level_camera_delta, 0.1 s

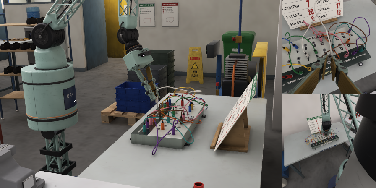R 49 465 1668, 36 87 -34, -74 5 -68, 13. Base. Camera 633, -1 26 96, 100 4 0

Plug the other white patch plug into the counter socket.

R498531499494495501487 B500500500
